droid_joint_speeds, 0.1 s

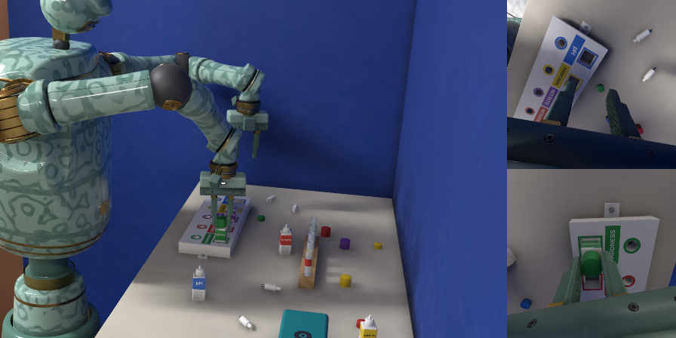R joints 111 -11 -130 81 134 -61 172, 428 67 82, 0 0 -100, -98 -20 0, 25. L joints 87 66 -81 108 124 -113 8, 440 342 177, 0 0 -100, 95 31 0, 40. Torso joints 372. Base. Camera 703 -1470 731, -12 94 -31, 99 15 5

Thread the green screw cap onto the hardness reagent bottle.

[0.00, 0.01, 0.00, 0.01, 0.00, 0.00, -0.01, 0.64, 0.00, 0.00, 0.00, 0.00, 0.00, 0.00, 0.01, 0.64, 0.000, 0.000, 0.000, 0.00]
